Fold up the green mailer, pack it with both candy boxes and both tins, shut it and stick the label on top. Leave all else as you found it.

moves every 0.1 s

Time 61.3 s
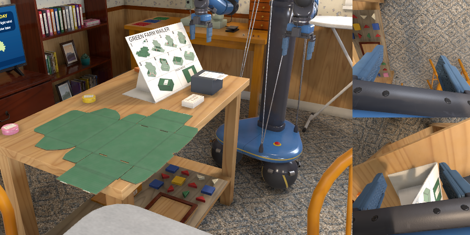C525 R532602706500600500576500435094e577567767 L624596603500600500576500435094e653560674

hold
B500501499
B500505496
B501511492
B501516487
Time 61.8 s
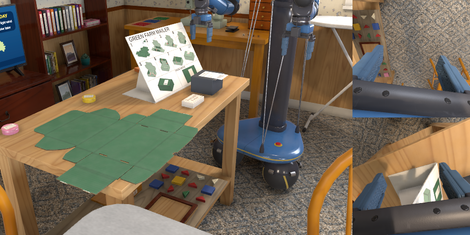C525 R533602706500600500574500433094e579567767 L623596602500600500575500433094e654560672

B501521483
B502526480
B503531477
B503535473
B503539469
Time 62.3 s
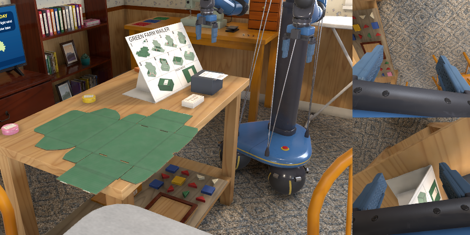C525 R540602704500600500568500427094e590567761 L620596592500600500568500427094e657560661

B504543466
B504546463
B504550460
B505553458
B506555456
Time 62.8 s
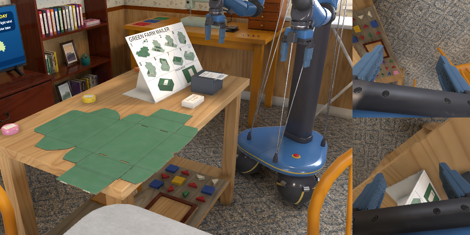C525 R551601699500600500556500417094e608567749 L613596577500600500557500418094e660560640

B506558454
B506560453
B506561452
B506562450
L500500500 B506563449
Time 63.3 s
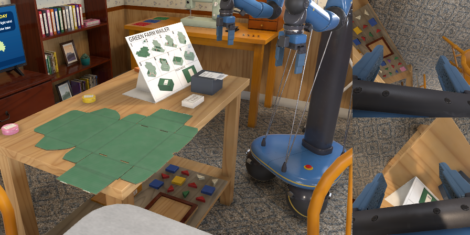C525 R563601691500600500540500408094e628567730 L601596559500600500540500408094e659560613

B506564449
B506563450
B507563451
B507562452
B506560452
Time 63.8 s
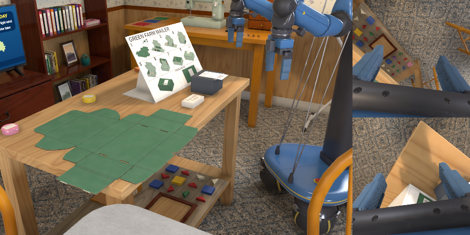C525 R573602681500600500522500402094e645567706 L586596544500600500522500402094e653560586

B505558453
B505556455
B505554458
B505551460
B504547463
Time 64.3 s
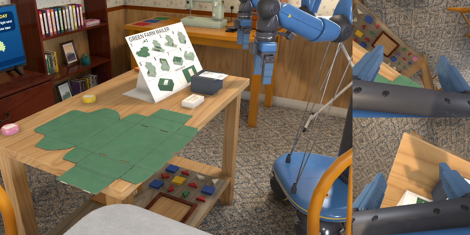C525 R581601670500600500505500400094e655567683 L571596533500600500506500400094e643560563

B504543465
B503540468
B503536471
B502531475
B502526479
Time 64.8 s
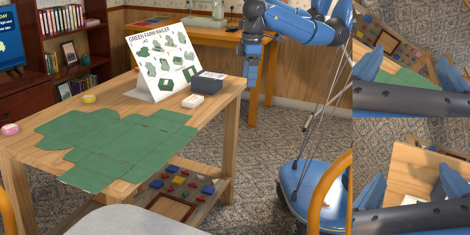C525 R585602663500600500494500400094e661567666 L559596528500600500494500400094e634560549

B502522483
B501517487
B500512491
B500506495
B501503498
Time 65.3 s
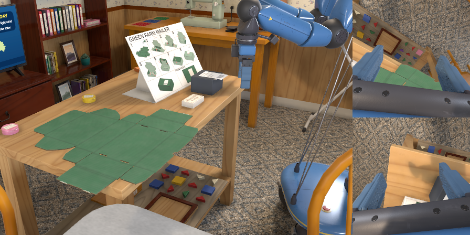C525 R586602660500600500490500400094e662567660 L555596526500600500491500400094e631560543

B503503500
B507507500
B512511500
B516516500
B519520501
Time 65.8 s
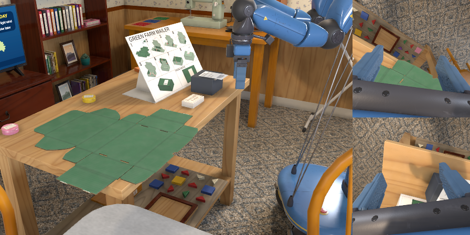C525 R580602656500600500490500400094e657567656 L550596522500600500491500400094e625560539

B522523501
B525525501
B528528500
B530531500
B533533500
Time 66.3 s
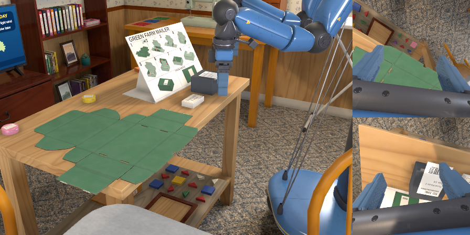C525 R563602642500600500491500400094e641567642 L533596508500600500491500400094e610560526

B534534501
B535535501
B536536501
B536536501
B535535501
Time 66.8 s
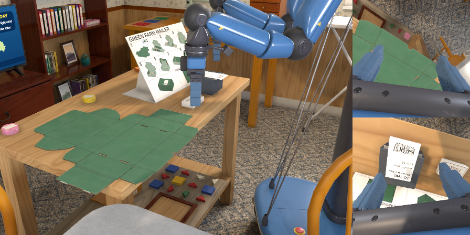C525 R541602623500600500491500400094e620567624 L512596489500600500491500400094e589560508

B535535501
B534534500
B532532500
B530530501
B527528501
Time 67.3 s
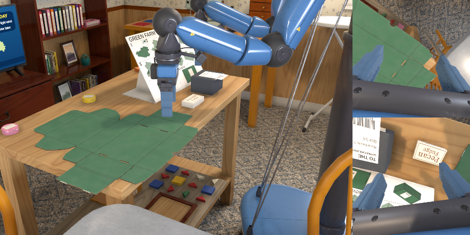C525 R522602606500600500491500400094e600567608 L492596472500600500491500400094e569560491

B524524500
B521521500
B518518501
B514514501
B510510500
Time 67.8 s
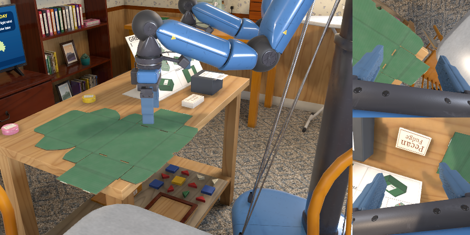C525 R511602597500600500491500400094e588567598 L482597463500600500492500400094e557560481

B506506500
hold
hold
hold
hold
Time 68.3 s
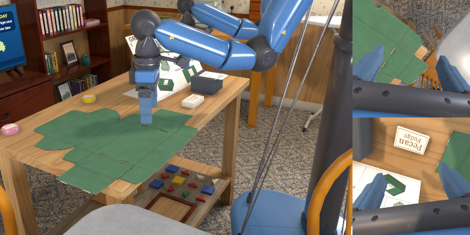C525 R510602597500600500491500400094e586567596 L481596462500600500492500400094e556560480

hold
hold
hold
B505505500
B512512500
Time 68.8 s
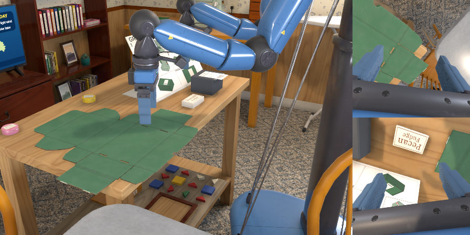C525 R509601596500600500491500400094e585567596 L480596461500600500492500400094e555560479

B520519500
B526524500
B530528500
B529528500
B526525500
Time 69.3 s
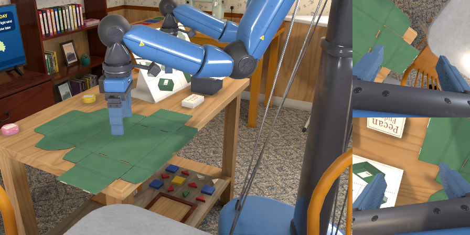C525 R492602582500600500491500400094e571567584 L463597448500600500492500400094e540560467

B520519500
B512512500
hold
hold
hold
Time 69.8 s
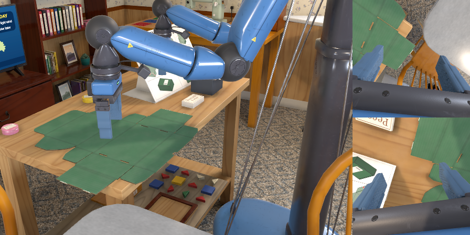C525 R488602579500600500491500400094e564567578 L459596444500600500492500400094e534560462

hold
hold
hold
hold
hold
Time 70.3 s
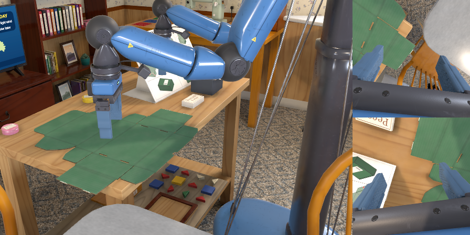C525 R488602578500600500491500400094e564567578 L459597444500600500492500400094e534560462

hold
hold
R499508491500491501500 L499505504500509500460
R497518479500481502500 L496513509500520501460
R496526470500472501500 L494518513500528501460
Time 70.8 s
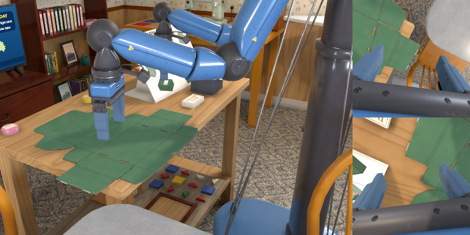C525 R487607573498600500511500401094e565568578 L458600447499600500472500404094e534560463

R495530464500466500500 L494521515500534500500
R496531462500464500500 L495522517500536500460
R496531462500463500500 L495522517500537500460
R497530463500464499500 L495521517500537500460
R497529464500466499500 L494521517500537500460
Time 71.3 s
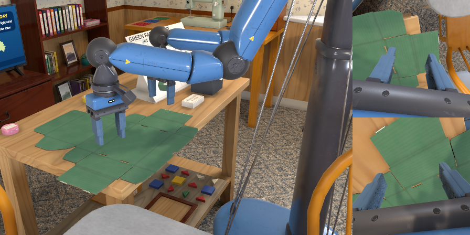C525 R485624552500600500572500430094e563567573 L455612456500600500417500445050e534560466

R497523470499472500500 L494521517500537500460
R499516479499480500500 L495521517500537500460
R499508489500490501500 L495520518500537500472
R500502497500497501500 L495520518500537500500
L495520517500537501500
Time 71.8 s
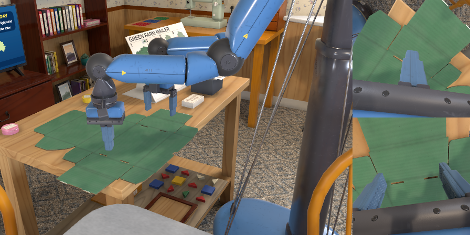C525 R485630544500600500587500451094e560566571 L451624466501600500401501512000e531559469

L496519516501535501500
L496516513501528500500
L497511509500520500500
L499505504500511501500
L500501501
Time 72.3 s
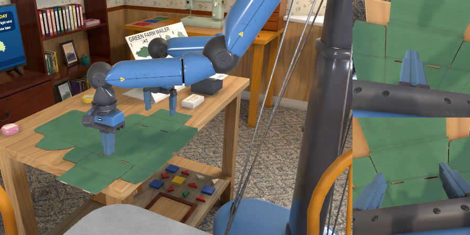C525 R485630544500600500587500450094e560566571 L450630471500600500413500550000e529558471

L500499500500500500500
L500499500
R500502500 L501502500
R500512500 L501513500
R500522500 L500523499
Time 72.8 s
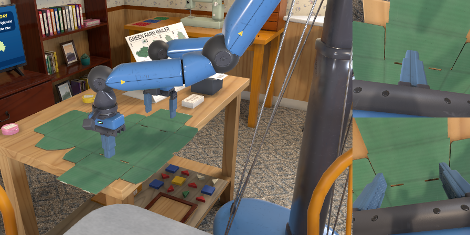C525 R485634544500600500587500450094e560566571 L450634471500600500413500550000e528557471

R500525500 L500524499
R500521499 L500521500
R500517499 L500517500
R499513501500499500500 L501513500
R494506506500496500500 L505506501500496500500
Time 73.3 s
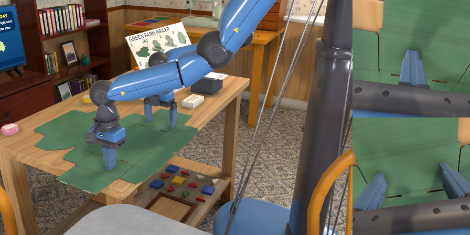C525 R485643544500600500587500451094e558565570 L450643471500600500413500549000e524555471

R489506511500492500500 L510506502500492500500
R484506514500490500500 L512506503500490499500
R483506515500489500500 L513506504500490499500
R484506515500489500500 L514506505500490499500
R486506513500491500500 L514506505500491498500
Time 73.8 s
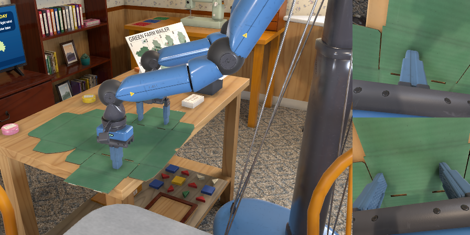C525 R477643550500600500595500467094e552564570 L455643472499600500405499532000e531559471

R491506508500494500500 L510506503500494498500
R496504504 L506504502
R498493502 L504492502
R497480500499501500500 L505479502
R491472490497505502500 L515473505
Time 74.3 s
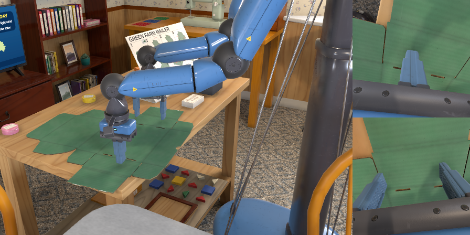C525 R474637551500600499595500469094e551564571 L458637473500600500404500529000e536561472

R486475479495509504500 L531477510
R481483472493512504500 L542485513
R477490470492513505500 L546492514
R475494470492514505500 L547497515
R475494470492514505500 L547498516
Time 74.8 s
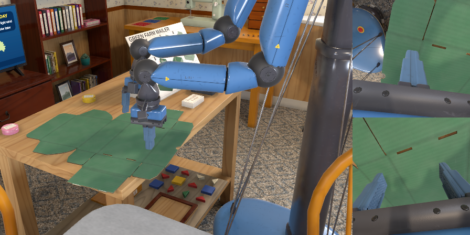C525 R462630536489599487585502447094e545561567 L482631481500600500404500529000e558568472

R475493470491514505500 L547497515500501500500
R476493471491514505500 L547496514
R479494473493512505500 L540497512
R483495478494510504500 L529498509
R490497488496506502500 L515499505
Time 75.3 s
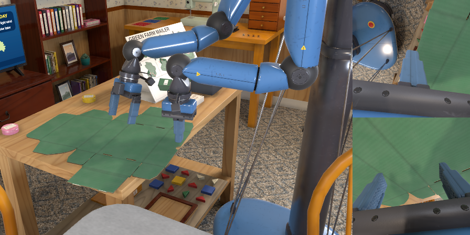C525 R451627522477595477571500429094e538556562 L502629487499600500405500530000e579569470

hold
hold
hold
R502515500
R504530500
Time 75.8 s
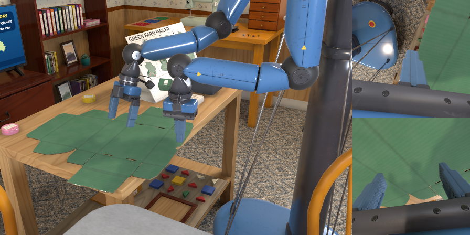C525 R452632521477595477570499429094e537556562 L502629488500600500405500530000e580569469

R504532500500501500500
R501527500
R501521501
R501515501
R502511501
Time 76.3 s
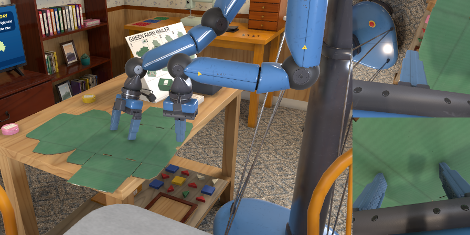C525 R452642521476594477569500428093e533553560 L503629488500600500405500530000e580569469

R502511501
R502511501501500499500
hold
hold
L499511500
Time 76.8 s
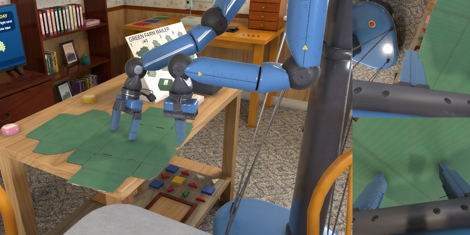C525 R452642521476594477569500428093e533552560 L503630488499600500405499530000e580569469

L499521500
R501511501 L498526500
L497525500500501500500
L497521500
L496515501
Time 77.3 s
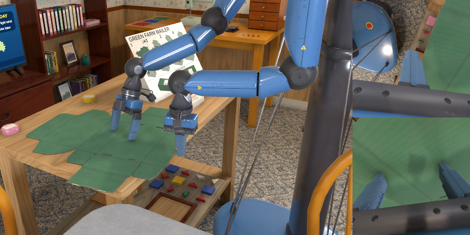C525 R452642521476594477569500428093e533552560 L502642488500600500405500531000e579569470

L493508502
L490502503
L490500503
L492500502
hold
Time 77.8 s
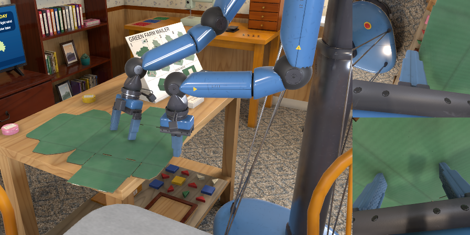C525 R452642521476594477569500428093e533552560 L500643489500600500405500531000e575569471

L495500501
L495499501502500499500
L495497501505500499500
L495497501510500498500
L495498501514499496500
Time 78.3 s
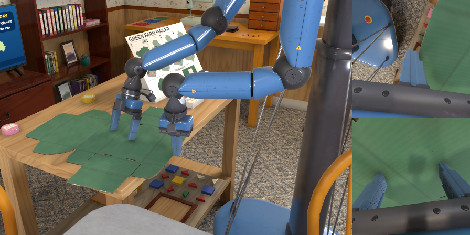C525 R452642521476594477569500428094e533552560 L500642489504599510405501531000e575569471

L495498502516499495500
L494497502517500495500
L494497502517500495500
R502511500 L494497501515500497500
L494496501509503503500
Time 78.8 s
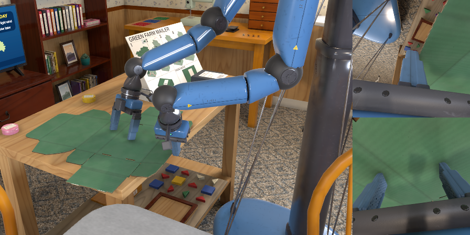C525 R451642521476594477569500428094e533552560 L499641489512592537405499532000e569569471

L495496501504506509500
L496495501501505512500
L496495501500503514500
L495496501500501515500
L495495501501499515500
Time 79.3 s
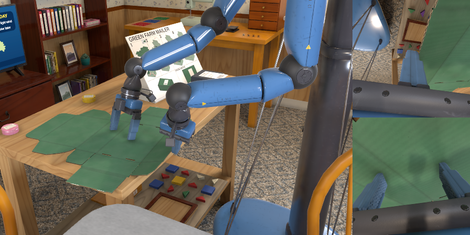C525 R451642521476594477569500428094e533552560 L499639489492592537410477538000e579569471

L494494501500498515500
L494494501500498515500
L493493501500498515500
L492492501500498515500
L488488503500498514500
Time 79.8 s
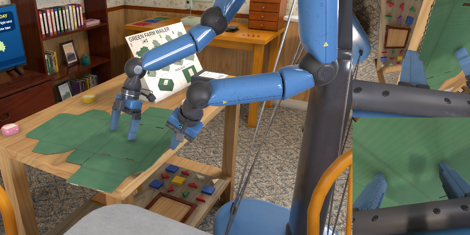C525 R451642521476594477569500428094e533552560 L496635490466587536418454535000e592567472

L484484505500497512500
L479484506500496507500
L474487507500496502500
L468491510500497500500
L464496512
